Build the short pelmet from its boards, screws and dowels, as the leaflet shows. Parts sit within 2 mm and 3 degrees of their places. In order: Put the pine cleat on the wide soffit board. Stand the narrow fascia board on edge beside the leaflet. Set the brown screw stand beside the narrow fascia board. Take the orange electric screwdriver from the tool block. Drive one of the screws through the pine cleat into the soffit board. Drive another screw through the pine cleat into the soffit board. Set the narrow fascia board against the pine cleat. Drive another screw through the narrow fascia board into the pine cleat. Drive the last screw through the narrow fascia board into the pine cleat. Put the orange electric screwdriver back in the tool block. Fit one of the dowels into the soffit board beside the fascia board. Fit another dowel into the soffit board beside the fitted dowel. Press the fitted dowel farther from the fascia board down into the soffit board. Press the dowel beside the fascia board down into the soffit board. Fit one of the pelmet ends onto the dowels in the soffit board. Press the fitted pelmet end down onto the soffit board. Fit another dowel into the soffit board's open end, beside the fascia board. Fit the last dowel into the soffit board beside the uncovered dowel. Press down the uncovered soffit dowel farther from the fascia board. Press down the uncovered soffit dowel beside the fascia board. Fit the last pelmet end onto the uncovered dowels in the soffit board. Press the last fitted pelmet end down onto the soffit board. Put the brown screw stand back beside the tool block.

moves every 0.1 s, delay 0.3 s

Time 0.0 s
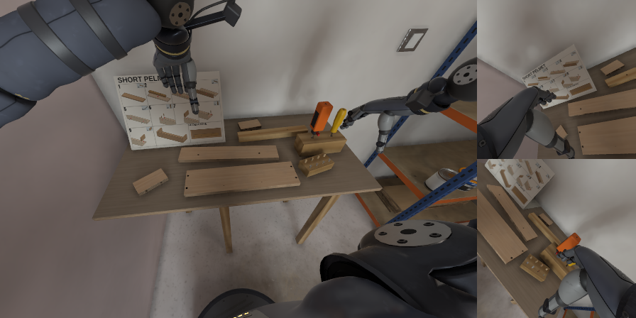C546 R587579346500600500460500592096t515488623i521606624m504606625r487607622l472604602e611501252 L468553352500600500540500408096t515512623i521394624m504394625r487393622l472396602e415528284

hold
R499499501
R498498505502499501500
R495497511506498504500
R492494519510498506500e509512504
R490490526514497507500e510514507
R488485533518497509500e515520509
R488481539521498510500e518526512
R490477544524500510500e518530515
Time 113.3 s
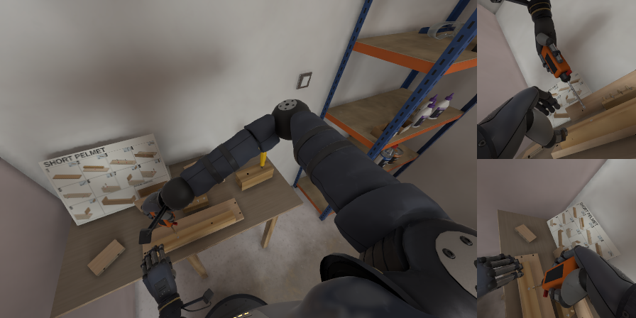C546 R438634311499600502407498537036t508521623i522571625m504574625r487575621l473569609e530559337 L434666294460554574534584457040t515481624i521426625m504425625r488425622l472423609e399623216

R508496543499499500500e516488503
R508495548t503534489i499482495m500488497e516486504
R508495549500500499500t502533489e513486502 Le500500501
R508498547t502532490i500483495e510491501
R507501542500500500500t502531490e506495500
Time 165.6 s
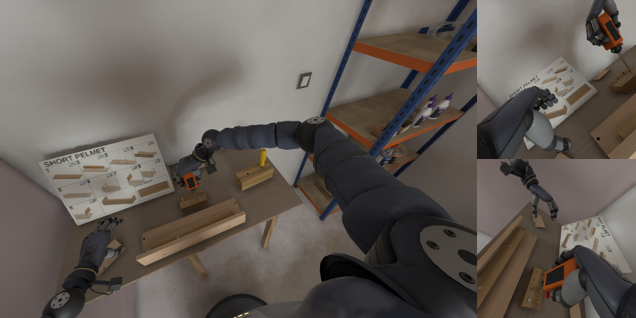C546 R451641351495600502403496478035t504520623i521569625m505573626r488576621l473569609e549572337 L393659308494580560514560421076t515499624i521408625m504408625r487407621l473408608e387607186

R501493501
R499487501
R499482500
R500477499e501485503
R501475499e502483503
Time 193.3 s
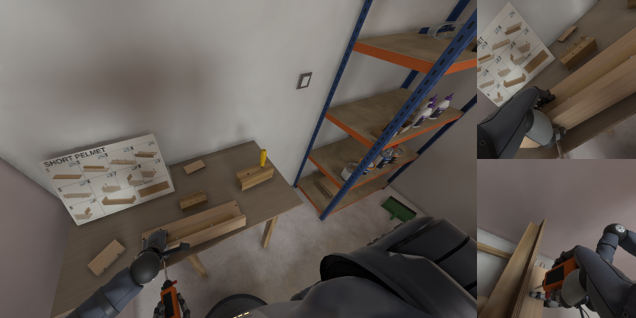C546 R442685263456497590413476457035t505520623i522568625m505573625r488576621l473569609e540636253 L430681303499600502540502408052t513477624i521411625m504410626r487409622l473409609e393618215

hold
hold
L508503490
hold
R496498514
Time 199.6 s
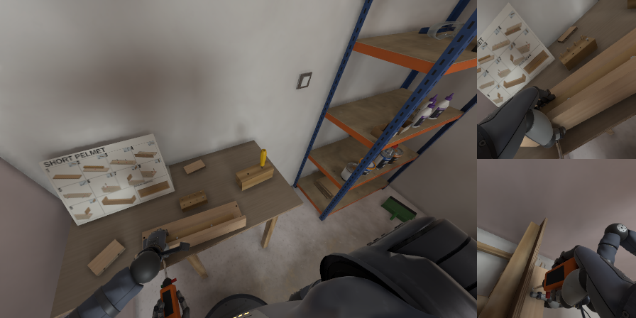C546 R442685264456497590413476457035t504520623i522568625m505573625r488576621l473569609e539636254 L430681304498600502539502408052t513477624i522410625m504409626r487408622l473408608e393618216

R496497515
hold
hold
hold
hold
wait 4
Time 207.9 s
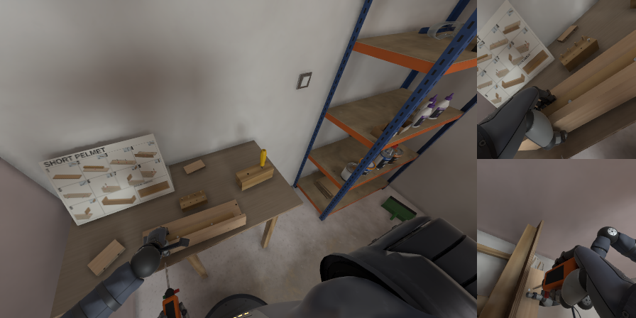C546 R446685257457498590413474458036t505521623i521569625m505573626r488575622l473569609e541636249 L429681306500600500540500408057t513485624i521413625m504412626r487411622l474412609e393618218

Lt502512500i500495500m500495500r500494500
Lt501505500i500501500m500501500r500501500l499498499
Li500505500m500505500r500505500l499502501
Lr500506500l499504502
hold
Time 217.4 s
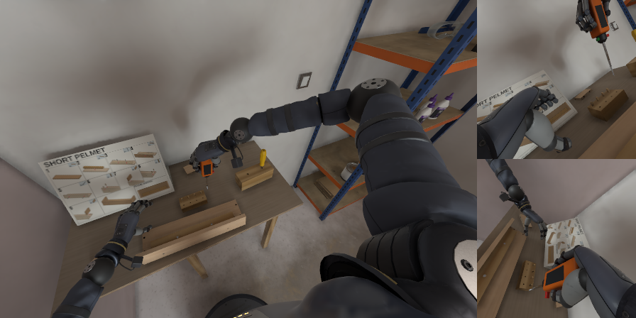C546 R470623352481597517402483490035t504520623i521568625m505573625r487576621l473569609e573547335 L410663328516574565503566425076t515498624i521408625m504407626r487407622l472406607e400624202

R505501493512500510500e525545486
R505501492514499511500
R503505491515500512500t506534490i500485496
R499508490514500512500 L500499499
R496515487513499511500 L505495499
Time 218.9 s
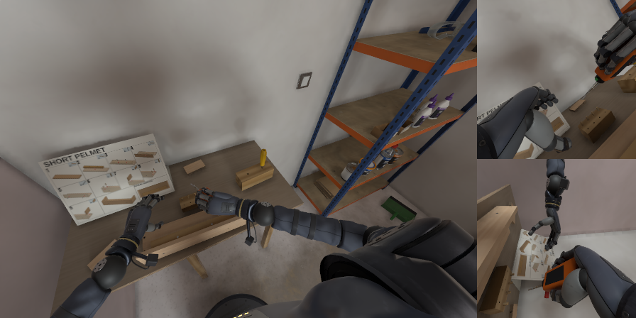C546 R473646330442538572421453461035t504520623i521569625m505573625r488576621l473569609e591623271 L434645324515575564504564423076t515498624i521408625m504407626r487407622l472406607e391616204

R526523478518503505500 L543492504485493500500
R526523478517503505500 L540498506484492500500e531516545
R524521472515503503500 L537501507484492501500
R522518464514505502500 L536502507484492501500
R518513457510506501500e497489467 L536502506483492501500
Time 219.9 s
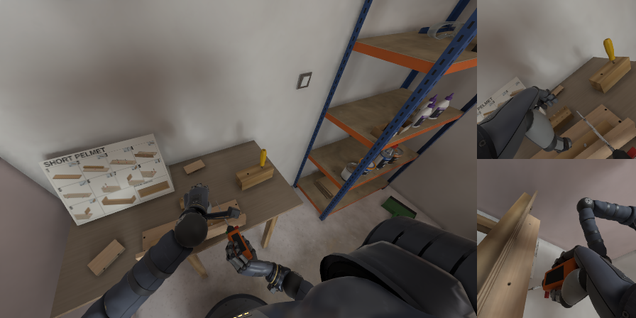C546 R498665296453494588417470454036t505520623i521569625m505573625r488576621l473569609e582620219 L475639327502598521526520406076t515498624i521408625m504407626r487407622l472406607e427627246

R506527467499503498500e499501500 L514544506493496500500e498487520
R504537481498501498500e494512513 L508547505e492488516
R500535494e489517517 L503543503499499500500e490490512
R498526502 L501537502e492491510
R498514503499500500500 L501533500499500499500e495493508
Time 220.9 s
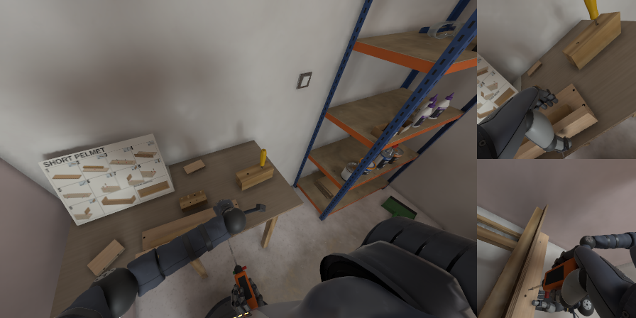C546 R502685273461498592411474462035t504520623i521569625m505573625r488576621l473569609e579622220 L489676330500600499536499407076t515498624i521408625m504407626r487407622l472406607e432619261

hold
hold
hold
Lt500497500i500502500m500502500r500502500l501506502
L500500500t500494500i500505500m500505500r500505500l500511502
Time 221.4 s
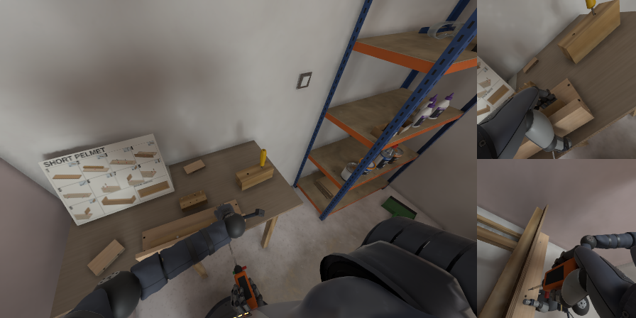C546 R502685273461498592411474462035t504520623i521569625m505573625r488576621l473569609e579621220 L489681330500600500536500407076t515498624i521408625m504407626r487407622l472406607e433620260

hold
Lt500494500i500505500m500505500r500505500l500506500
Lt500495500i500505500m500505500r500505500l500501500
Lt500495500i500505500m500505500r500505500l500499500
Lt499495500i500505500m500505500r500505500
Lt499496500i499500500m500505500r500505500
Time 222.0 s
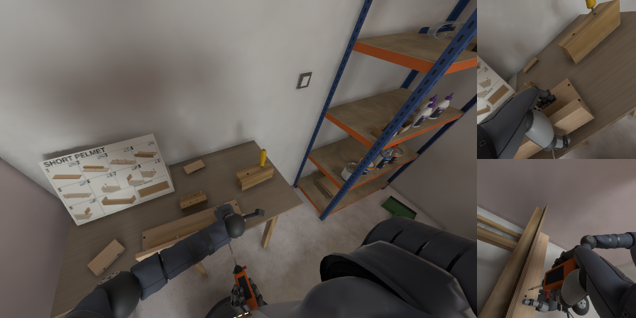C546 R502685273461498592411474462035t504520623i521569625m505573625r488576621l473569609e579621220 L489681330500600500536500407064t515492624i521414625m504413626r487413622l472416609e433620260

Rt504532490i499485495m500489497 Lt499500500i499500500m500501500r501500500l500501500
Lt501490499i500505499m500502499r500501500
Lt502472495i500515498m500507498r500503500l500502500
Lt504455486i500524496m500513497r500506499l500503501
Rt505533490r500496500 Lt505450482i499527495m500515497r501508499l500504501
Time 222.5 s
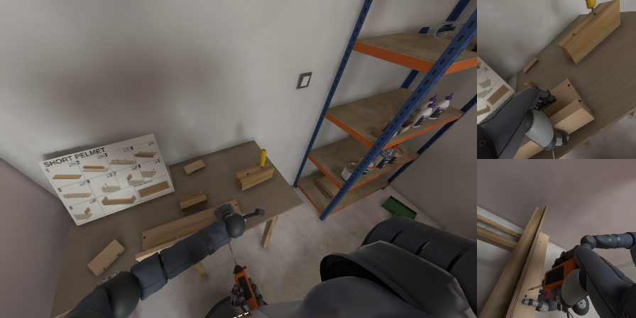C546 R502685273461498592411474462035t504520623i521568625m506573625r488576621l473569609e579621220 L489681330500600499536499407054t515486624i521418625m504417625r487417622l472417609e433619260

Lt505450480i499529494m501517496
Lt505450480i499530494m501518496l500502500
Lr500508499
hold
Ll501503500
hold
Lm500517496
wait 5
Ll500503500
hold
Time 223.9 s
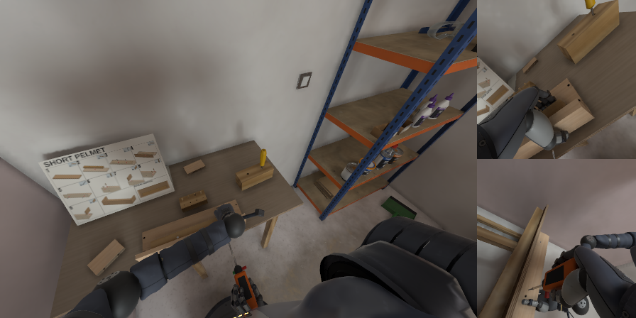C546 R502685273461498592411474462035t504520623i521568625m506573625r487576622l473569609e579621220 L489681330500600499536499407052t515485624i520418625m503418625r487418621l472418609e433619260

hold
Ll501504500
hold
hold
hold
Lt505449479
hold
Ll500504501
hold
hold
Ll501503500
Ll501502500
hold
Ll500503500
hold
hold
Ll501504500
Lm501517497
hold
Lt504449479
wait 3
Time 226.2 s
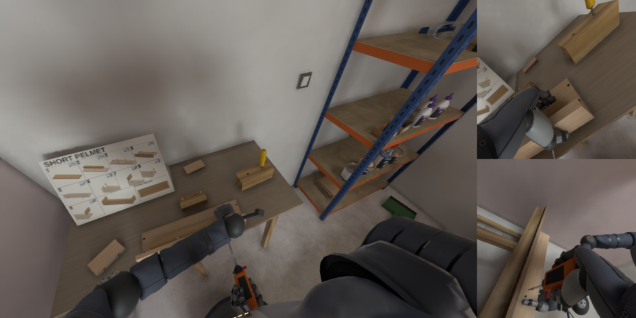C546 R502685273461498592411474462035t504520623i521568625m506573625r487576622l473569609e579621220 L489681330500600499536499407052t516485624i520418625m503418626r487418621l472419609e433619260

hold
hold
hold
Rm499489497r501495499
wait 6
Lt503449479
hold
hold
hold
hold
Lm501517496
hold
hold
hold
R506500503
R511500506501500500500
R509500508
R504500508
R501500505
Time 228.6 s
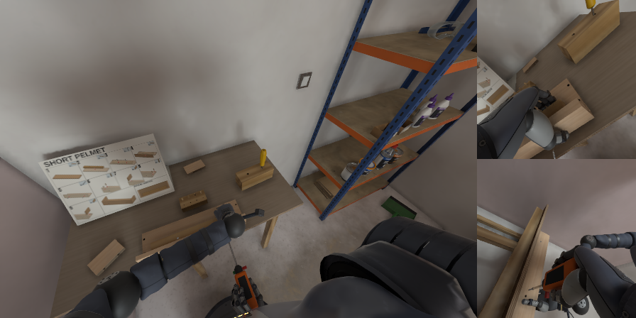C546 R504685274461497592411474462035t504520623i521568625m505573626r488576622l473569609e580621221 L490681330501600499536499407052t516485624i520418625m504418626r487418621l472419609e433620260

hold
hold
hold
hold
hold
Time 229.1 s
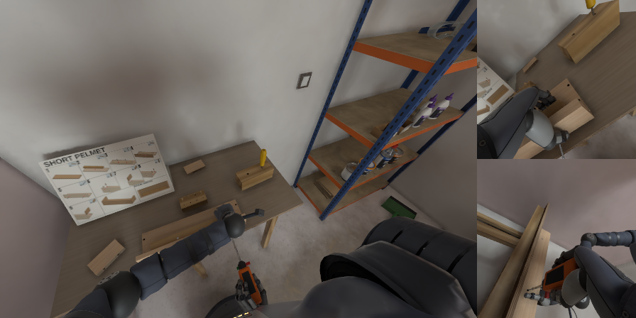C546 R506685276461497592411474462035t504520623i521568625m505573626r488576622l473569609e581622222 L489681330500600499536499407052t515485624i520418625m504418626r487418621l472419609e433620260

hold
hold
Lt502449479
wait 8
Ll500504501
hold
hold
Ll501503500
Ll501502500
R499499501
R497499504 Ll501503500
R496499506
R497499506
R498499506
R497499508
R496499508
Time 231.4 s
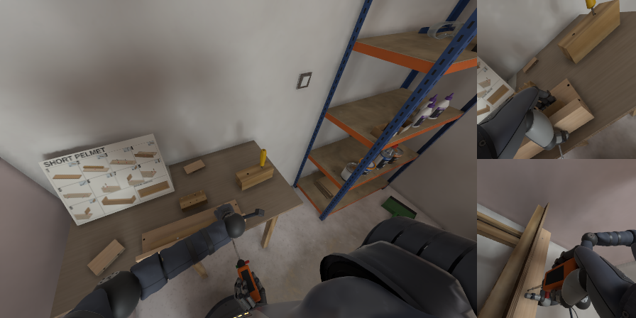C546 R504685278461497592411474462035t504520623i521568625m505573626r488576622l473569609e580622223 L489681330500600499536499407052t515485624i520418625m504418626r487418621l472419609e433620260

R497500507
R498500506 L500500499i500529494
R498499504 L501500497
R498499504 L502500495
R498499505 L503501493t502450480i500530494
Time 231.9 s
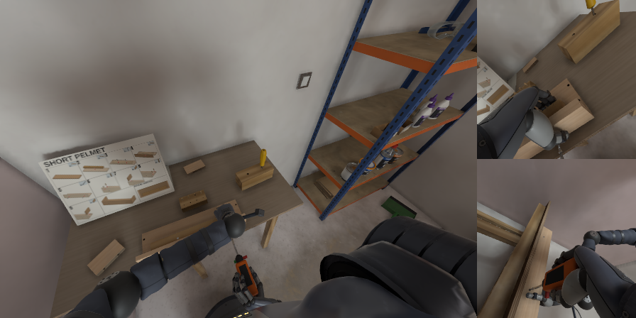C546 R503685282461497592411474462035t504520623i521568625m505573626r488576622l473569609e580623224 L489681330500600499536499407052t515485624i520418625m504418626r487418621l472419609e433620260

R498498507 L504501491i500531493
R497498508 L505501489l500505501
R497498509 L506501488t501452480m501520495
R496497511t514535490i499486496 L507501488t505452480m501519496r501507500l500505501
R496497513 L507501488i499532493l500505501
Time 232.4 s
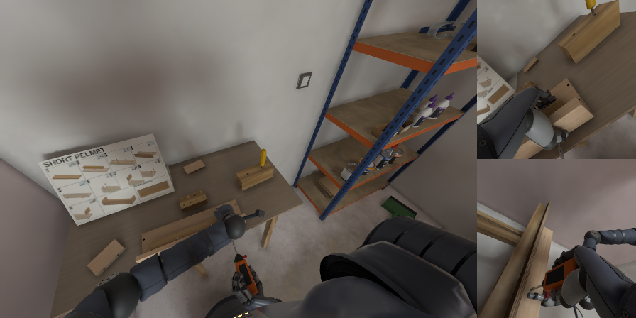C546 R503685282461497592411475461035t503520623i521568625m505573625r488576621l473569609e580624224 L489681329500600500536500407052t516483624i521416626m504416626r487416622l473417609e432620259

L507501488r501507499
Lm500521495r500507499l500505501
Lr500507499
hold
R496498512 Ll500506501
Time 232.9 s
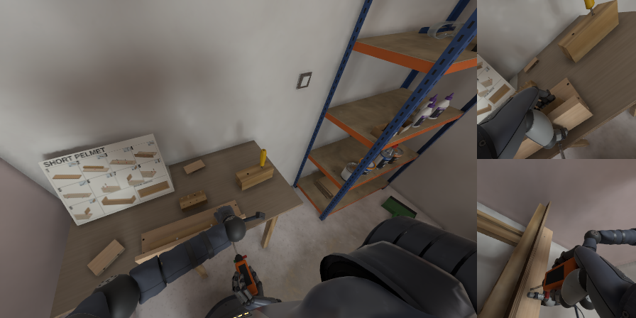C546 R503685282461497592411475461036t505520623i521568625m505573625r488576621l473569609e579624224 L489681328499600501536501407052t516480624i520412625m504412626r487412622l472413609e432620259

R496498512
hold
Li500536494
hold
R496497511
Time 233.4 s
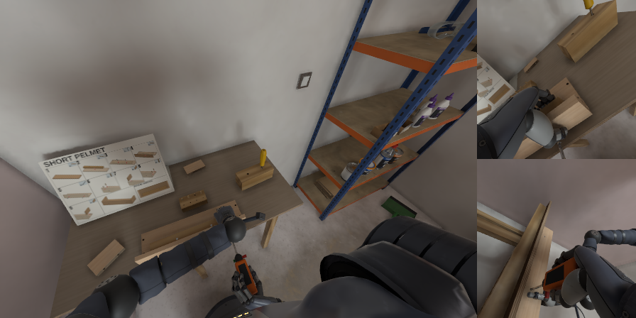C546 R502685283461496592411475461036t505520623i521568625m505573625r488576621l473569609e579624225 L490681328499600501536501407052t516479624i520412625m503412626r487411621l472412608e432620259

hold
R497498511
R497498511
hold
hold
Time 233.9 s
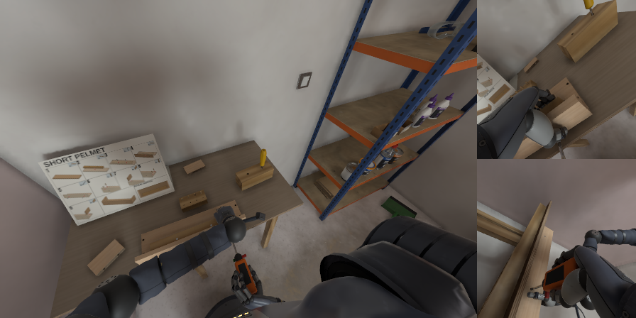C546 R502685283461497592411475461036t505520623i521568625m505573625r488576621l473569609e579624225 L490681327499600501536501407052t516479624i520411625m503411626r487411621l472412608e432620259

hold
hold
hold
R497498511
hold
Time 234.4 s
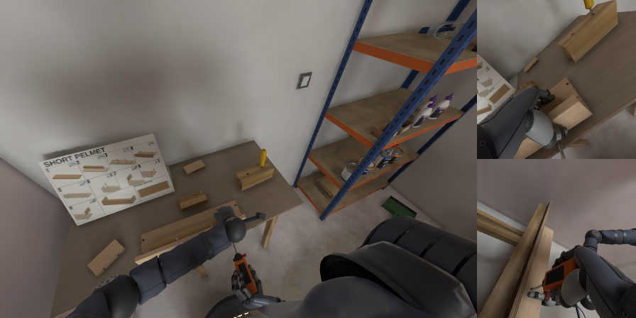C546 R502685283461497592411475461036t505520623i521568625m505573625r488576621l473569609e579624225 L490681327499600501536501407052t516479624i520411625m503411626r487411621l472412608e432621259

hold
hold
hold
R497497510
hold
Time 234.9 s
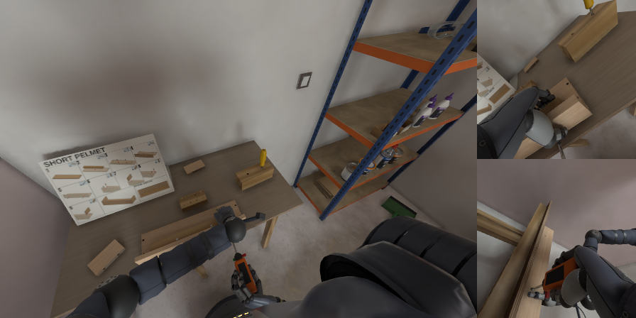C546 R502685284461496592411475461035t505520623i521568625m505573625r488576621l473569609e579624225 L490681327499600501536501407052t516479624i520411625m503411626r487411621l472412608e432621259

R497498510
hold
hold
R497497510
hold
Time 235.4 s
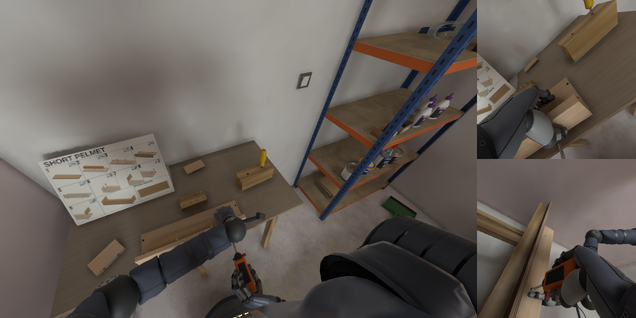C546 R502685284461497592411476461035t505520623i521568625m505573625r488576621l473569609e579624225 L490681327499600501536501407052t516479624i520411625m503411626r487411621l472412608e432621259

R497498510
hold
hold
R497498510
hold
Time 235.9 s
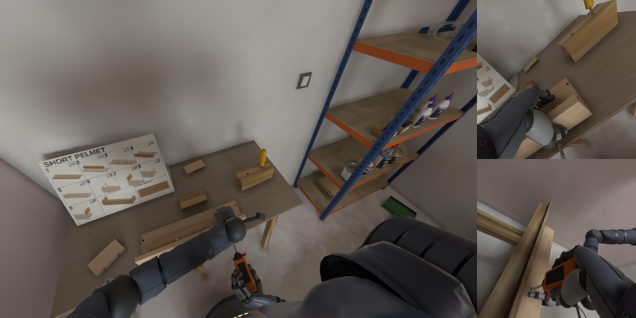C546 R502685284461497592411476461035t505520623i521568625m505573625r488576621l473569609e579624225 L490681327499600501536501407052t516479624i520411625m503412626r487411621l472412608e432621259

R497497510
hold
hold
hold
hold
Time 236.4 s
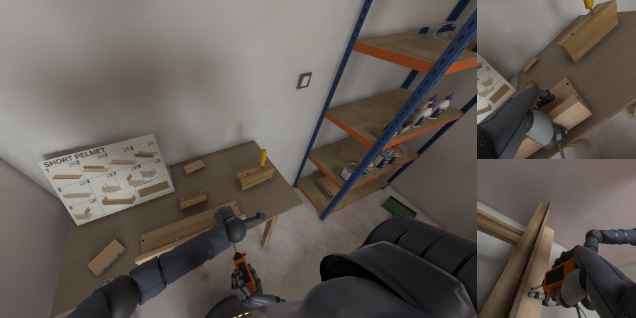C546 R502685284461497592411476461035t505520623i521568625m505573625r488576621l473569609e579624225 L490681327499600501536501407052t516479624i520411625m503412626r487411621l472412608e432621259

hold
hold
hold
hold
hold
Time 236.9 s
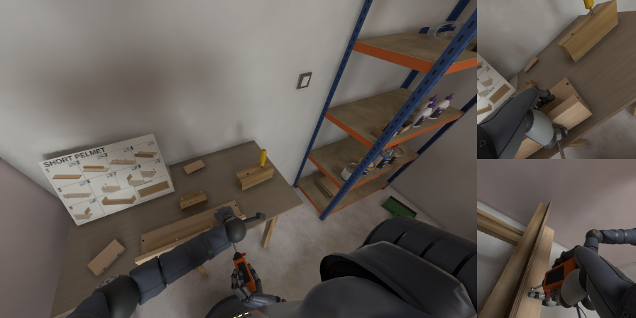C546 R502685284461497592411476461035t505520623i521568625m505573625r488576621l473569609e579624225 L490681327499600501536501407052t516479624i520412625m503412626r487411621l472412608e432621259

hold
hold
hold
hold
hold
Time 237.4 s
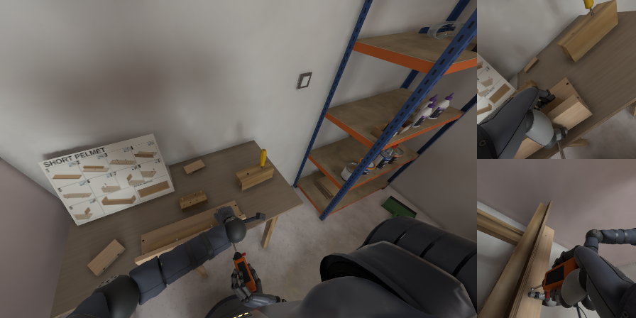C546 R502685284461497592411476461035t505520623i521568625m505573625r488576621l473569609e579624225 L490681327499600501536501407052t516479624i520412625m503412626r487411621l472412608e432621259

hold
hold
hold
hold
hold
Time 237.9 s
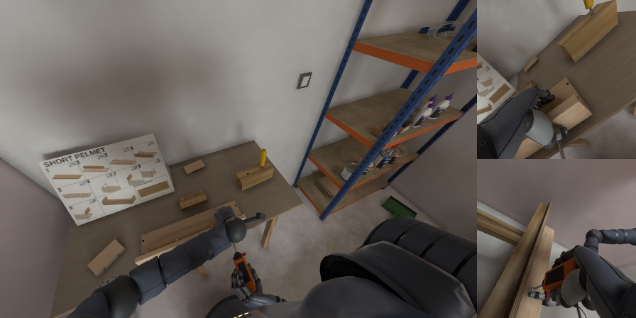C546 R502685284461497592411476461035t505520623i521568625m505573625r488576621l473569609e579624225 L490681327499600501536501407052t516479624i520412625m503412626r487411621l472412608e432621258

hold
hold
hold
R497498510
R496497511
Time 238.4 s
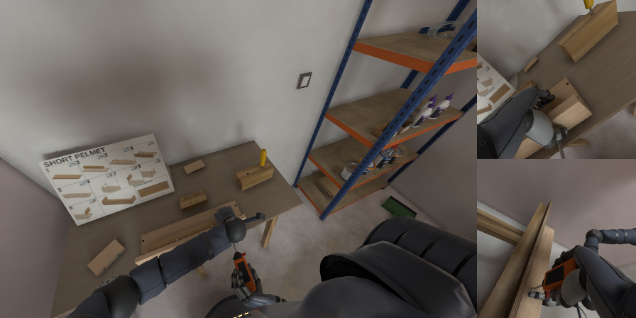C546 R502685284461497592411476461035t505520623i521568625m505573625r488576621l473569609e579624225 L490681327499600501536501407052t516479624i520412625m503412626r487411621l472412608e432621258

R496497511
R496497512 L507501492
R495497513
R495497514 L507501491
R495497514 Lr501508500
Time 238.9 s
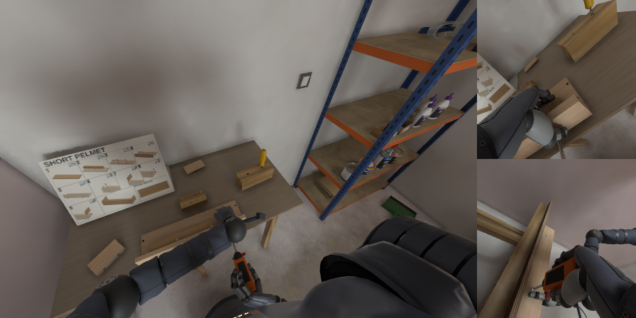C546 R502685285461497592411476461035t505520623i521568625m505573625r488576621l473569609e579624225 L490681327499600501536501407052t516479624i520411625m503412626r487411621l472412608e432621259

R495497515 Lr501508500
hold
Lr501508500
hold
hold
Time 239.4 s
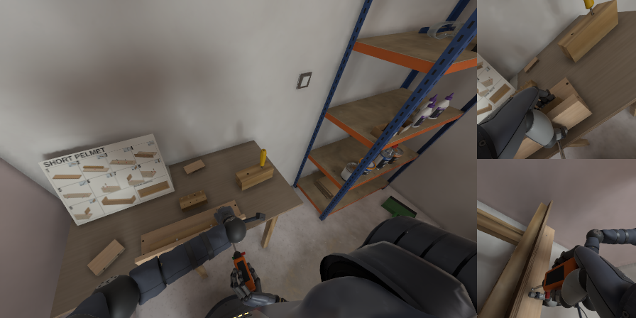C546 R501685285461497592411476461035t504520623i521568625m505573625r488576621l473569609e579624226 L489681327499600501536501407052t517478624i520411625m503411626r487411621l472412608e432621259

hold
hold
R496497513
hold
hold
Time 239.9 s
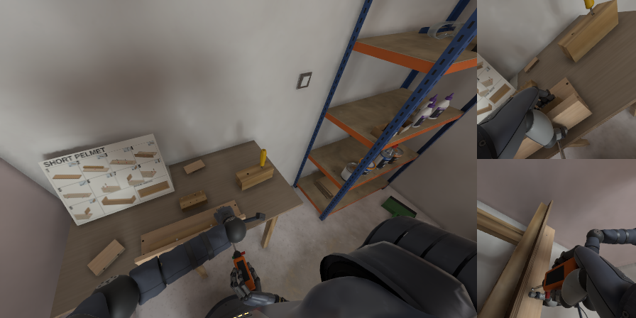C546 R501685285461497592411476461035t504520623i521568625m505573625r488576621l473569609e579624226 L489681327499600501536501407052t517478624i520411625m503411626r487411621l472412608e432621258

R496496513
hold
R496497513
hold
hold
